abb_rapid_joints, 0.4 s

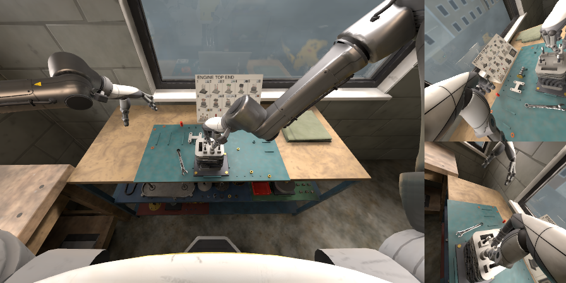R joints 115 44 -132 133 15 -32 114, 493 0 224, -1 0 -100, 70 71 -1, 0, tips 17 39 134, 18 61 135, 7 47 72, -11 45 64. L joints 74 89 -76 129 77 -44 30, 580 286 297, 0 0 -100, -81 58 0, 104, tips 8 13 132, 25 -115 134, 7 -115 134, -11 -116 130. Torso joints 826. Base. Head 0 50. Camera 133 1 670, 64 0 -77, 0 -100 0
T_ROB_R: MoveAbsJ [114.8,44.1,-132.0,132.5,15.2,-32.0,114.0], vmax, fine, tool0;
T_ROB_R: g_MoveTo 0.0;
T_ROB_R: Set_thumb [16.7,39.0,133.6];
T_ROB_R: Set_index [17.7,60.7,134.8];
T_ROB_R: Set_middle [7.2,47.0,72.4];
T_ROB_R: Set_ring [-10.8,44.5,63.7];
T_ROB_L: MoveAbsJ [74.0,88.7,-76.0,129.3,77.1,-44.0,29.8], vmax, fine, tool0;
T_ROB_L: g_MoveTo 103.7;
T_ROB_L: Set_thumb [8.4,12.8,131.9];
T_ROB_L: Set_index [24.7,-114.8,133.8];
T_ROB_L: Set_middle [6.8,-115.2,133.9];
T_ROB_L: Set_ring [-10.9,-115.9,129.7];
Set_torso [826.0];
Set_base [0.0,0.0,0.0];
Set_head [-0.1,50.0];

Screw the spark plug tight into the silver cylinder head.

T_ROB_R: MoveAbsJ [118.7,30.9,-123.3,137.9,49.1,-66.7,149.1], vmax, fine, tool0;
T_ROB_R: Set_thumb [16.7,46.2,131.7];
T_ROB_R: Set_index [18.5,54.0,132.8];
T_ROB_R: Set_middle [7.2,47.0,69.4];
T_ROB_R: Set_ring [-10.8,45.5,60.6];
T_ROB_L: MoveAbsJ [74.0,88.6,-76.0,129.4,76.8,-44.1,30.0], vmax, fine, tool0;
T_ROB_L: Set_thumb [8.3,12.5,132.1];
T_ROB_L: Set_index [24.7,-114.7,133.7];
T_ROB_L: Set_middle [6.8,-115.3,133.9];
T_ROB_L: Set_ring [-10.9,-116.0,129.6];
Set_base [0.0,-0.1,0.0];
